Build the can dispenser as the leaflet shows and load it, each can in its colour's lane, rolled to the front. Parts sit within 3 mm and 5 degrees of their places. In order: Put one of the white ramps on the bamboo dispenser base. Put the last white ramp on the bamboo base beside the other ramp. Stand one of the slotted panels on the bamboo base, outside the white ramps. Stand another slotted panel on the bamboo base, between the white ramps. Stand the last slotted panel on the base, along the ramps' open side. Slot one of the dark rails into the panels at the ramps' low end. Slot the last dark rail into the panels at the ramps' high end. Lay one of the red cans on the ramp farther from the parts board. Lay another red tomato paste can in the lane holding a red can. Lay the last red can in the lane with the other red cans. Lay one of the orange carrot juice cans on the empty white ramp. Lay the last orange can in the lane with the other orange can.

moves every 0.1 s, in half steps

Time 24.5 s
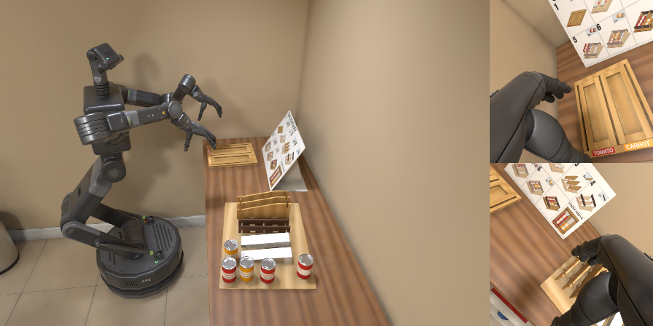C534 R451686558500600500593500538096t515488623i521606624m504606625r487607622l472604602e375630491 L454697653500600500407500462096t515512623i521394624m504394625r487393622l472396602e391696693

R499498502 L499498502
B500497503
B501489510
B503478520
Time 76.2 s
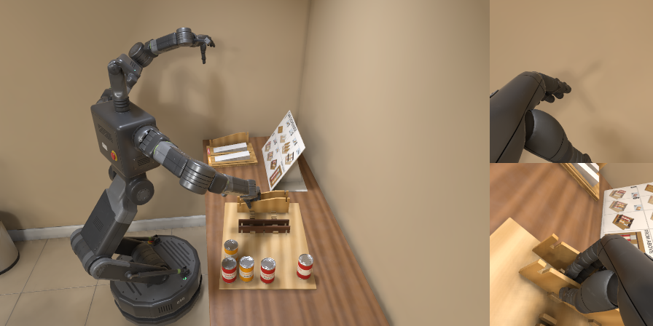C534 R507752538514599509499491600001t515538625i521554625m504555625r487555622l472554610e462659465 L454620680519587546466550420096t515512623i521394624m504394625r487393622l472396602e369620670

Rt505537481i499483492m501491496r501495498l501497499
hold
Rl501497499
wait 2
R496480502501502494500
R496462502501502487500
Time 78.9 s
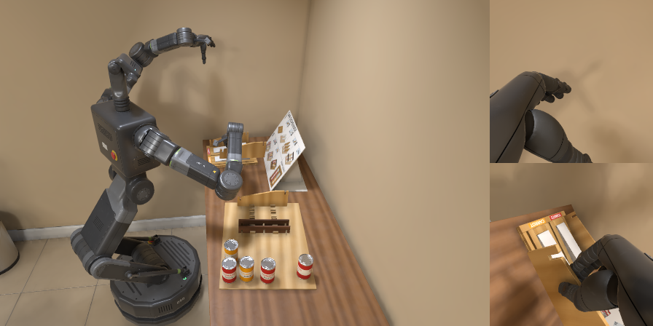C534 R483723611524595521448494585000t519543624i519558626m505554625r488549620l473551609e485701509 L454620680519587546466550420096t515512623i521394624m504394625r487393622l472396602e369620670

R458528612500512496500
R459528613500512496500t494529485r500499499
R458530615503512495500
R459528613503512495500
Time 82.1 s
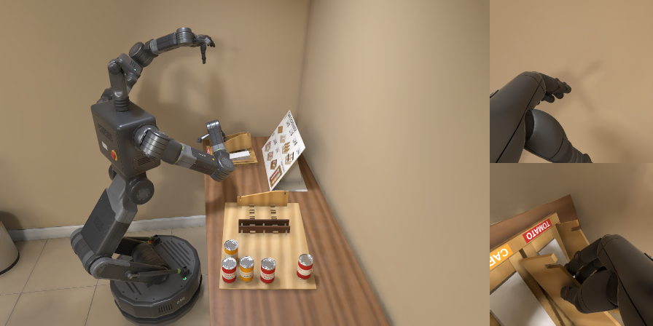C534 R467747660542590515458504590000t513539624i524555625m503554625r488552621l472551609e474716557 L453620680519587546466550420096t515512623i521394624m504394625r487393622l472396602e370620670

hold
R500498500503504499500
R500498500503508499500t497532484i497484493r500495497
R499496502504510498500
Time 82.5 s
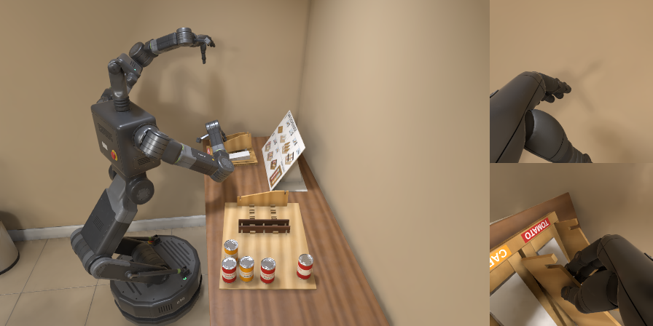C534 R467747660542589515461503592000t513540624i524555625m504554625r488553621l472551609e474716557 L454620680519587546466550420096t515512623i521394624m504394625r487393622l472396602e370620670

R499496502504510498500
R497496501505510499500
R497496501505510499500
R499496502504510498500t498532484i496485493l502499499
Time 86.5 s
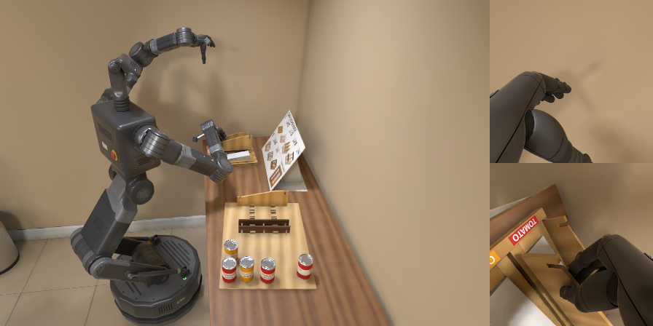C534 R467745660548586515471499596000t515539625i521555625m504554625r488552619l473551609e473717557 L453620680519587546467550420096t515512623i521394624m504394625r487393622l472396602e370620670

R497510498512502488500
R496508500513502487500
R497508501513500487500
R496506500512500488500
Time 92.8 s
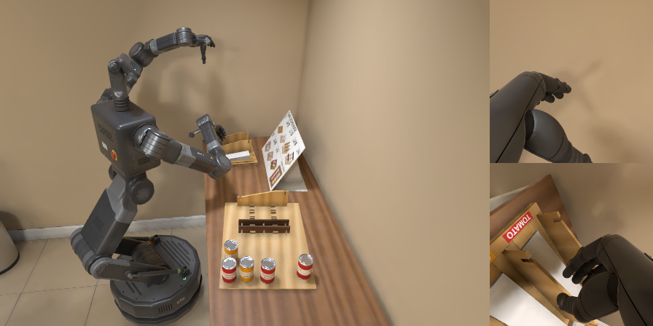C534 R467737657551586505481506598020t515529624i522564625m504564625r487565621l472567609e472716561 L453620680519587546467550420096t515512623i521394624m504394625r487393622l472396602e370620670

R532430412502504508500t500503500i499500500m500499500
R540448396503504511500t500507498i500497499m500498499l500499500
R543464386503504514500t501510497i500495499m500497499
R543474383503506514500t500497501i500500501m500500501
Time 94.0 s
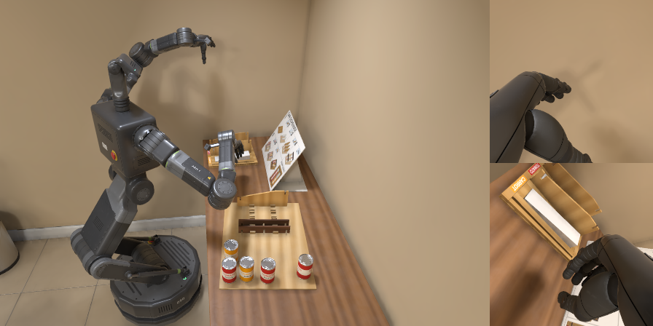C534 R491728593530595506491496600017t515531624i521563625m504563625r487564622l473565609e478699491 L454620680519587546466550420096t515512623i521394624m504394625r487393622l472396602e370620670

R542526385503504514500
R542524385503504514500
R540522388502504513500
R543522390503506511500e469344474
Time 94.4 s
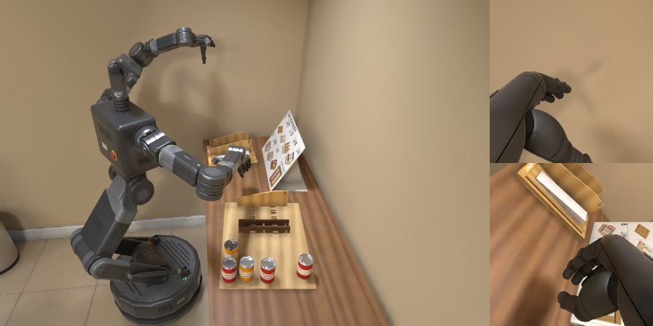C534 R499734571521597508493494600017t515531624i521563625m504563625r487564622l473565609e471667472 L454620680519587546466550420096t515512623i521394624m504394625r487393622l472396602e369620670

R544520393503508511500e464410478
R541518401504508509500e463466473
R530520420502504508500e473490479
R516526451501502505500
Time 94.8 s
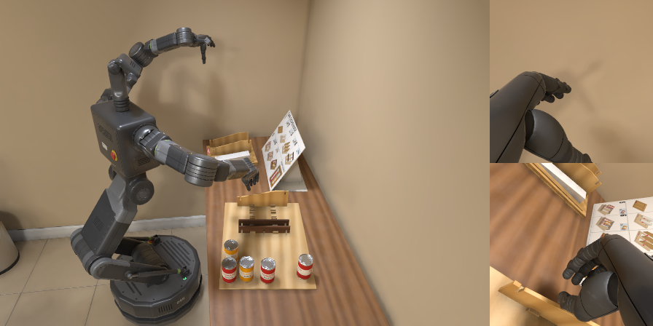C534 R507738552516598509499491600017t515531624i521563625m504563625r487564622l473565609e465654468 L454620680519587546467550420096t515512623i521394624m504394625r487393622l472396602e369620670

R504526479
R499514495
hold
hold
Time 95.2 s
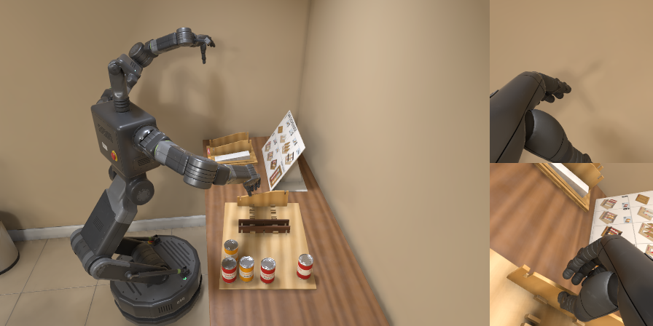C534 R508742549514599509499491600017t515531624i521563625m504563625r487564622l473565609e464656468 L454620680519587546466550420096t515512623i521394624m504394625r487393622l472396602e369620670

hold
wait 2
R498498503
hold
R500498504
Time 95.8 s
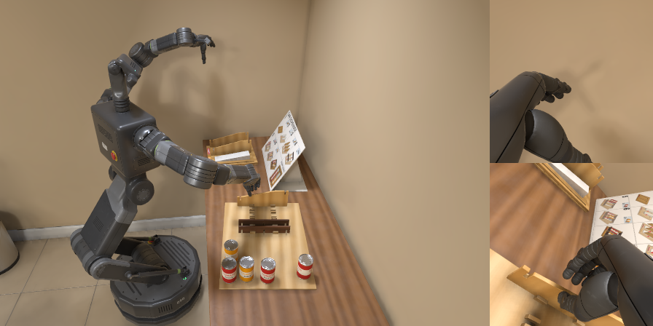C534 R508742549514599509499491600017t515531624i521563625m504563625r487564622l473565609e465656468 L454620680519587546466550420096t515512623i521394624m504394625r487393622l472396602e369620670

hold
R499498502
hold
R497498501
R497510501
R497524501
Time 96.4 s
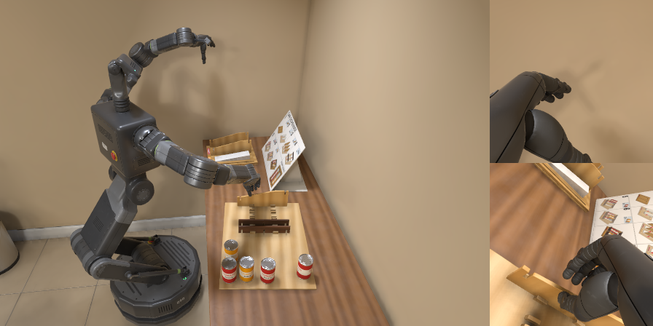C534 R508743549514599509499491600017t515531624i521563625m504563625r487564622l473565609e465656468 L454620680519587546466550420096t515512623i521394624m504394625r487393622l472396602e369620670

R497536501
R497538501
R497534501
R497528501
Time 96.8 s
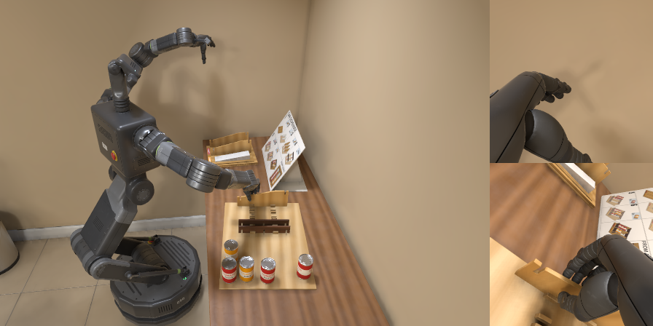C534 R507750549514599509499491600017t515531624i521563625m504563625r487564622l473565609e467660469 L454620680519587546466550420096t515512623i521394624m504394625r487393622l472396602e369620670

R498516503
hold
hold
Rt500502500i500498500m500497500r500497500l500498500
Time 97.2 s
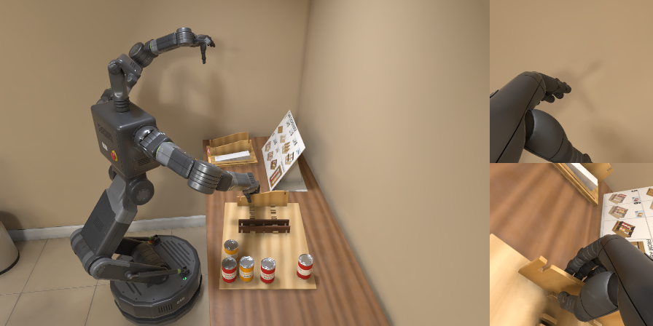C534 R507752549514599509499491600017t515531624i521563625m504563625r487564622l473565609e467662469 L454620680519587546466550420096t515512623i521394624m504394625r487393622l472396602e369620670

Rt500504500i500496500m500495500r500494500l500495500
Rt500504500i500496500m500495500r500494500
Rt500504500i500495500m500495500r500494499l500495500
Rt500503500i500495500m500495500r500494499l500495500
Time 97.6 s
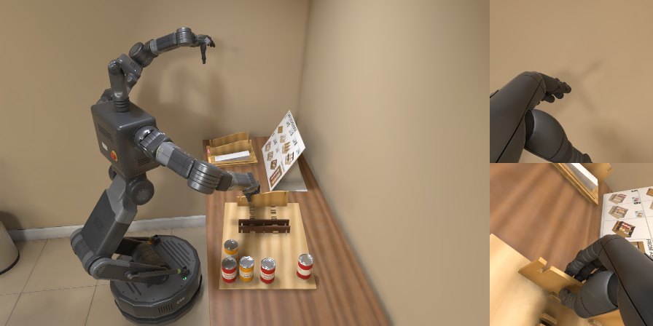C534 R507752549514599509499491600007t515536624i521558625m504557626r487556622l473559609e467662469 L454620680519587546467550420096t515512623i521394624m504394625r487393622l472396602e369620670

Rt500503500i500495500m500494500r500494500l500495500
Ri500495500m500495500l500495500
Rt500501500i500496500m500498499r501499500l500496500
R498498499t501513496i500495498m501497498r501497499l500495500
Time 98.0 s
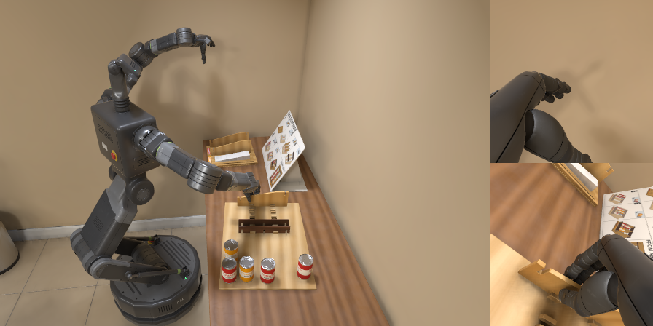C534 R507752549514599509499491600003t515535625i521554626m504554626r487554622l472553609e467662469 L453620680519587546467550420096t515512623i521394624m504394625r487393622l472396602e369620670

Rt503526489i499489494m501494496r501495498
Rt505535482i498484491m501490494r501494497l501498499
Rt505533483l501497499
Ri501483492m500490495
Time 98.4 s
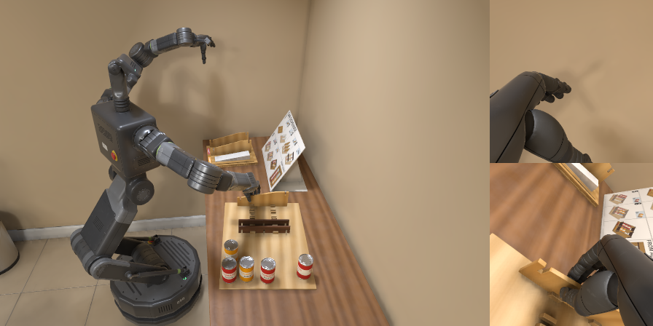C534 R507752549514599509498491600000t515538624i517553624m504553625r488553622l472552609e467662469 L454620680519587546466550420096t515512623i521394624m504394625r487393622l472396602e369620670

Rl501498499
Rl502497499
Rt504533483
R499488502499502497500
R497472501501502491500
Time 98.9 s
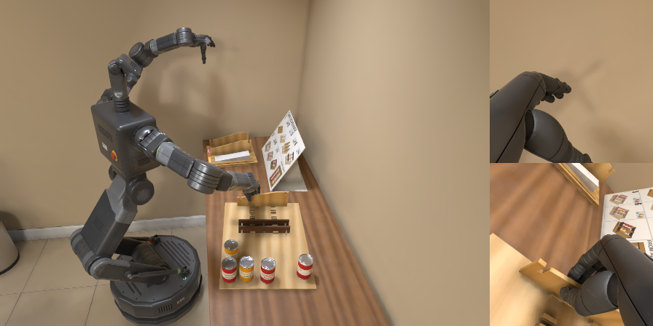C534 R507752549514599508498492600000t515538624i517553624m503553625r488553622l472552610e467662469 L454620680519587546466550420096t515512623i521394624m504394625r487393622l472396602e369620670

R496454502501502487500
R491442506500502484500
R480448518501500487500
R464468537501496491500t503532484i503480491r500498499l499500500
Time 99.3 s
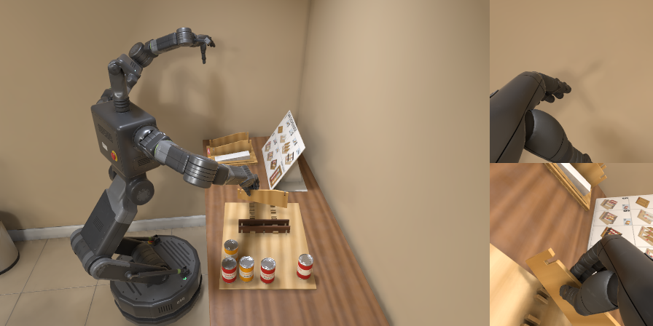C534 R506743550523597509498491600000t517540623i516556625m503552625r488549620l474550609e464654468 L453620680519587546466550420096t515512623i521394624m504394625r487393622l472396602e369620670

R451488554499494495500t501529485i503477490l499500500
R448498562499492497500e531488530
R448500562501492498500t498529485i499478490r500498499e525516517
R451498557501494498500i498480491
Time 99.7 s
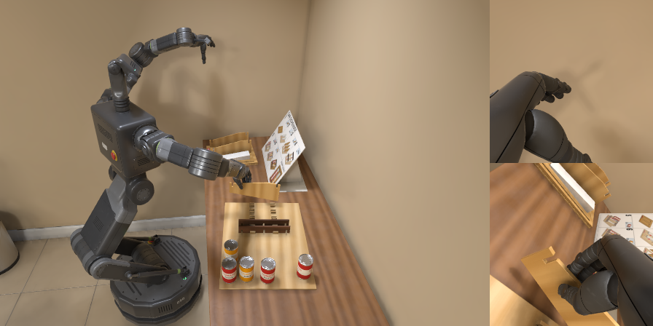C534 R497742561525596510493492599000t519540623i522555626m503552625r488550620l473550609e469652472 L454620680519587546466550420096t515512623i521394624m504394625r487393622l472396602e369620670

R450496559499494497500
R447498573499492495500t497530485i496482492r501497499
R441498593500490493500
R442498607500488493500t497531484i493485493m501492496r501495498l502499500
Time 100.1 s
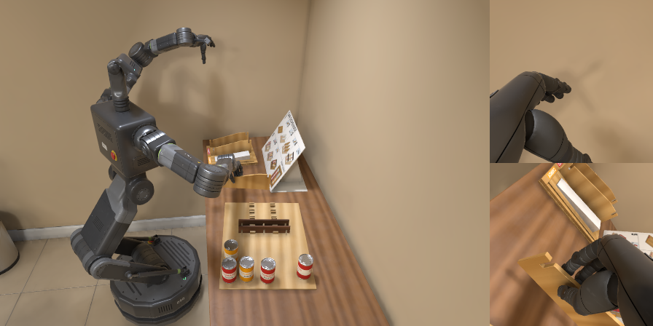C534 R487742575527596511487493599000t518538624i528553625m503552625r488551621l472550609e472673473 L453620680519587546466550420096t515512623i521394624m504394625r487393622l472396602e369620670

R451496613499488495500
R458496620499486495500t497532484i493484493
R464498621499486495500t497530484i496481491m502492496l499500500
R468498623499484495500
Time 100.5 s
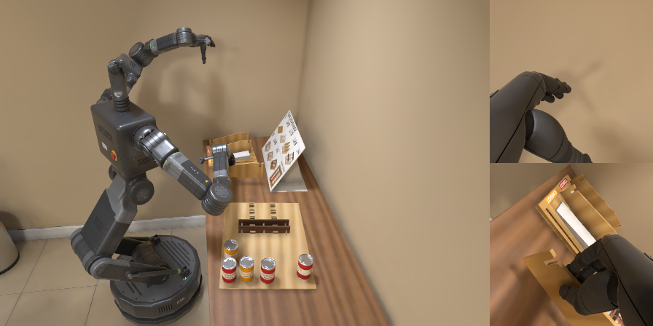C534 R479742597529595512478494597000t516540623i521556626m503552625r488550621l474549609e475706492 L454620680519587546466550420096t515512623i521394624m504394625r487393622l472396602e369620670

R472496623500486493500t499529485i499478490l499500500
R473496622500486493500
R472496619500486493500t499528486i502477489
R475498611500486496500
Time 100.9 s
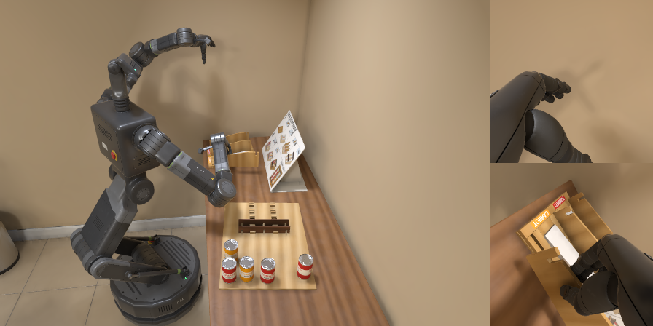C534 R474742621532594514469496595000t516540623i519556626m504553625r488549620l473549609e477718518 L454620680519587546466550420096t515512623i521394624m504394625r487393622l472396602e370620670

R478498599500488496500
R484510565t498529485i498480490r501495497
R489518533501496498500
R497516510
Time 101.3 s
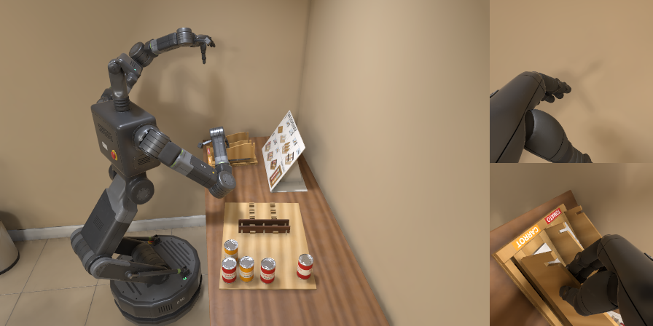C534 R471744636533593516463497593000t516539624i523554625m505553626r488550621l473549609e476720533 L454620681519587546467550420096t515512623i521394624m504394625r487393622l472396602e370620670

Ri497482492
R498498499501500498500
hold
Ri500480491
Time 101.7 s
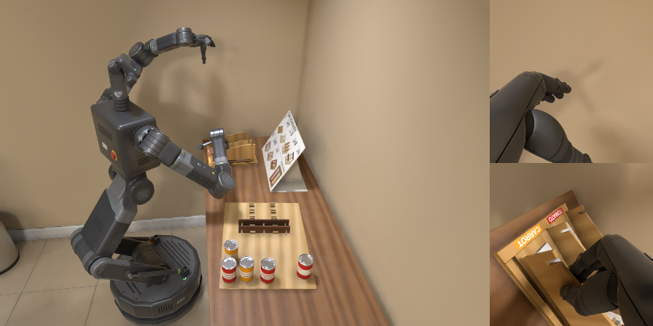C534 R471745636533593516463497593000t515539623i519555626m504552626r488549620l473549609e476721533 L454620680519587546467550420096t515512623i521394624m504394625r487393622l472396602e370620670

R497500501499500497500i500479490r500496498
R496506502498500492500
R496510502498500487500
R498512503498500485500
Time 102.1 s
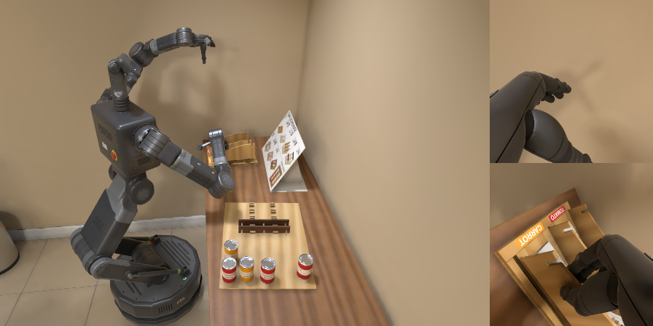C534 R470746636537592515463499593000t515539623i522555626m504553626r488550620l473549609e475721534 L454620680519587546466550420096t515512623i521394624m504394625r487393622l472396602e370620670

R496510502498500487500t498529485i498481491r501495497
hold
hold
hold
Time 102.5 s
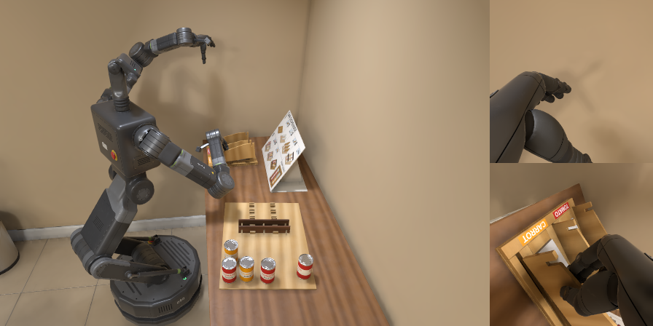C534 R470747637542590515463502593000t515539623i521555626m505552626r488550620l473549609e475722535 L454620680519587546466550420096t515512623i521394624m504394625r487393622l472396602e370620670

hold
hold
R499498497
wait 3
R498498499501500498500
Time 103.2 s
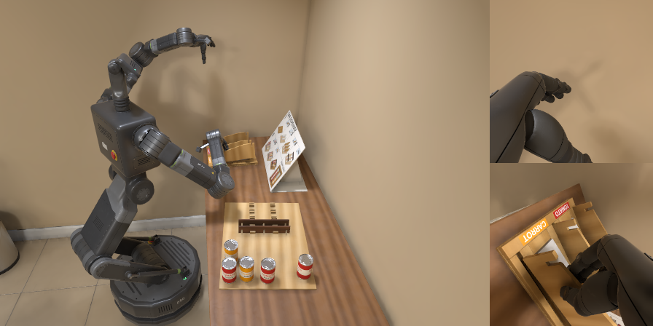C534 R471748637542590515463502593000t515539623i521555626m505552626r488550620l473549609e475722534 L454620680519587546466550420096t515512623i521394624m504394625r487393622l472396602e370620670

R497498501
R496504500501500498500
R496508500
R493508496
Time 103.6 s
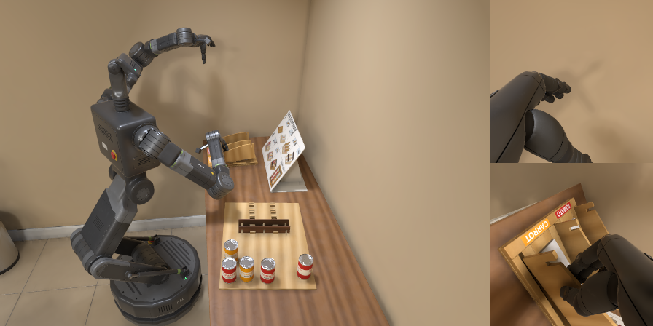C534 R470749637542589515463502593000t515539623i521555626m505552626r488550620l473549609e474723534 L454620680519587546466550420096t515512623i521394624m504394625r487393622l472396602e370620670

R494504494
R493504496
R494506499502500501500
R493508500500500504500
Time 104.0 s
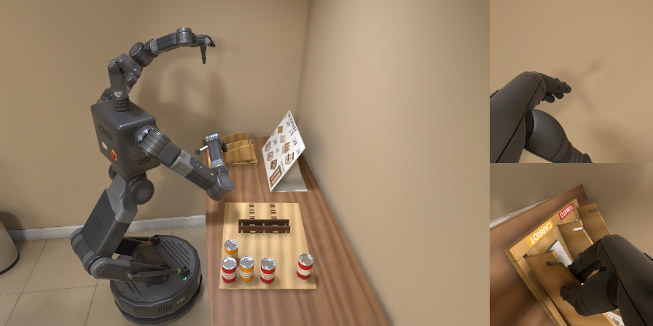C534 R469750636542590516463501593000t515539623i521555626m505552626r488550620l473549609e474723533 L454620680519587546466550420096t515512623i521394624m504394625r487393622l472396602e370620670

R496508500498500508500
R498506499498500511500
R503504499499500509500
R503502499499500509500t498529486i499480490m500492496r501494497
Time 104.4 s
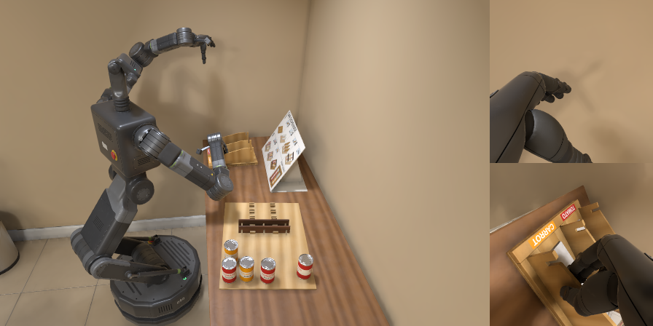C534 R469752636536592515463500593000t515539623i521555626m504552626r488550620l473549609e473723533 L454620680519587546466550420096t515512623i521394624m504394625r487393622l472396602e370620670

R503502499499500506500
R502500501500500504500
hold
R500498500
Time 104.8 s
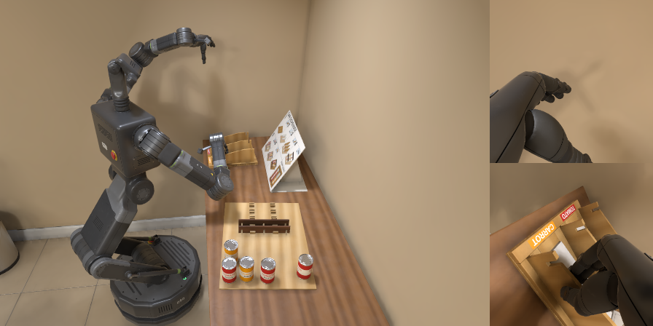C534 R470753636533593514463499593000t514539624i519555625m504552625r488549620l473549609e474723533 L454620680519587546467550420096t515512623i521394624m504394625r487393622l472396602e370620670

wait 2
Rt498515494i501489496m500496498r501497499
Rt500499500i500499500m500499500r500499500
Ri500501500m500501500r500501500l500501500
Rt500499500i499502500m500502500r500502500l500502500
Rt500499500i500502500m500503500r500503500l500503500
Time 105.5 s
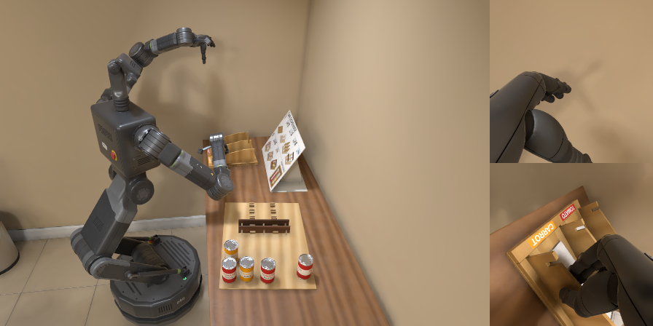C534 R470753636533593514463499593004t515536624i519557626m504554626r488551620l473550609e474723533 L454620680519587546466550420096t515512623i521394624m504394625r487393622l472396602e370620670

Rt500498500i500503500m500503500r500503500l500504500
Rt500492500i501508500m500510500r500508500l499510500
Rt500494500i501506500r500509501l499513500
Ri502504500r500510501
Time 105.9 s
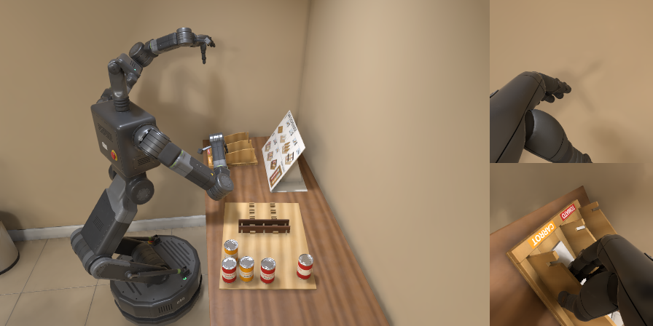C534 R470753636533593514463499593017t515530624i519563625m504562626r488558620l472560609e474723533 L454620680519587546466550420096t515512623i521394624m504394625r487393622l472396602e370620670

Rl500507500
hold
hold
R498488499
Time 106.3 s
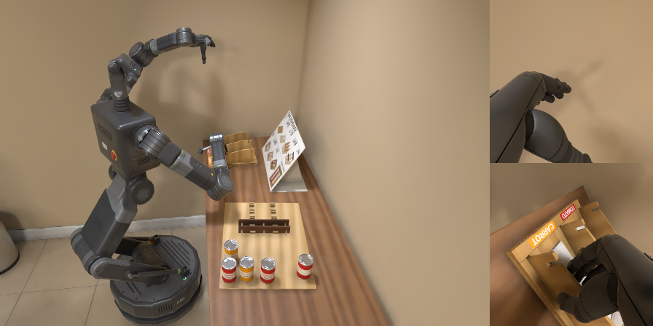C534 R470753636533593514463499593020t515529624i521564625m504564626r488564621l472567609e474723533 L454620680519587546466550420096t515512623i521394624m504394625r487393622l472396602e370620670

R498468499
R499442497
R500418496
R507406481499502502500t500502500i500498500m501498500r500499501l500499500
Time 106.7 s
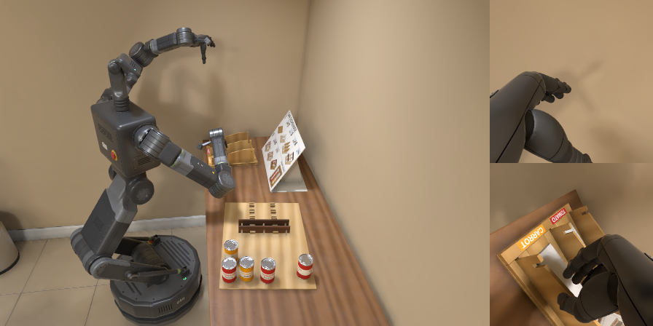C534 R470743636533593514463499593020t515529624i521564625m504564626r488564621l472567609e476720534 L454620680519587546466550420096t515512623i521394624m504394625r487393622l472396602e370620670

R517406461499504502500t501506499i500496499m501497499
R529424436500506504500t500501500i500499500m500499500r500499500
R538452413501506505500
R546482397500508507500
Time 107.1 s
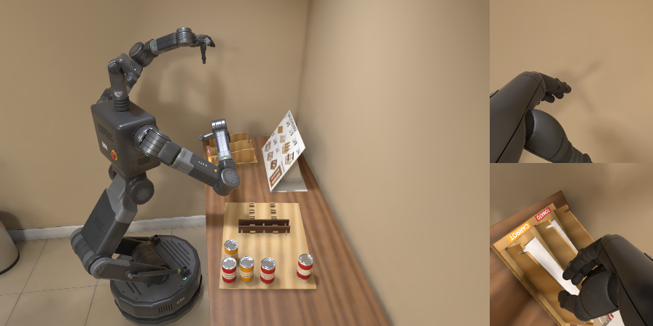C534 R475729625531594514466498594016t515532624i521562625m504563626r488563621l472566609e481713526 L454620680519587546467550420096t515512623i521394624m504394625r487393622l472396602e370620670

R549502392500508507500
R548512394500508507500
R548516394499508506500
R547516395499508506500
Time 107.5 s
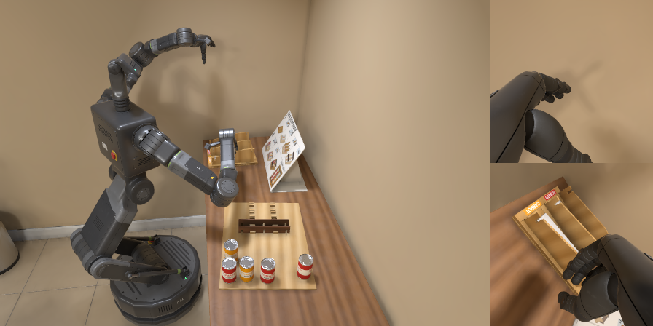C534 R485730604528595512471496596017t515531624i521562625m504563626r488563621l472566609e480706502 L454620680519587546466550420096t515512623i521394624m504394625r487393622l472396602e370620670

R550514395499508506500
R548516394500508507500
R549516392500510507500
R546516392501508505500
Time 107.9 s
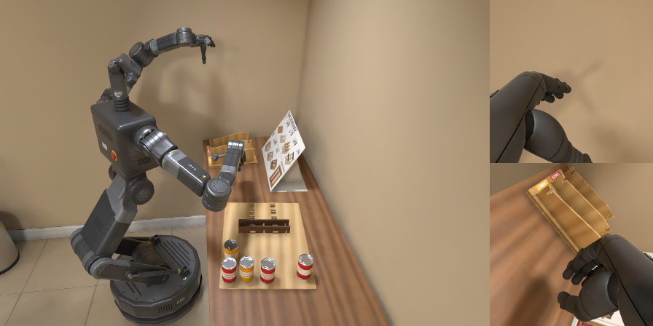C534 R494734583524597511477494597017t515531624i521562625m504563626r488563621l472566609e474688480 L454620680519587546466550420096t515512623i521394624m504394625r487393622l472396602e370620670

R548514394501508505500
R549514396499508506500e478342470
R551514396499510506500
R553512394501510505500
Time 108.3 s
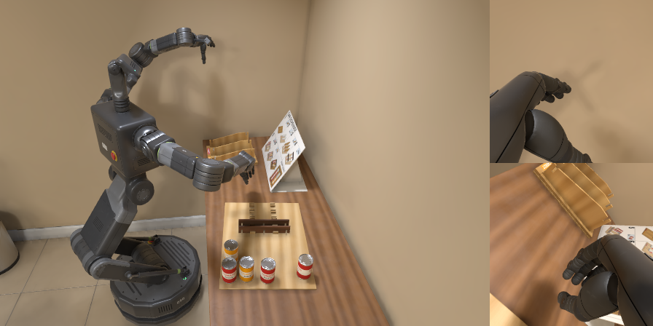C534 R504737562520597510482494598017t515531624i521562625m504563626r488563621l472566609e470659472 L453620680519587546466550420096t515512623i521394624m504394625r487393622l472396602e369621670

R551512393501510505500
R548514394500508507500
R546514392500508507500
R547514395500508507500
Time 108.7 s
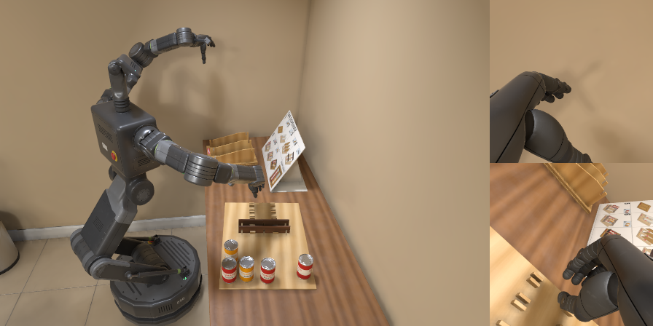C534 R514740541517598510489492599017t515531624i521562625m504563626r488563621l472566609e464654468 L454620680519587546466550420096t515512623i521394624m504394625r487393622l472396602e370621670

R547514395499508506500
R549516396499508506500e495522490
R550516395500508504500e498528492
R546514401501508505500
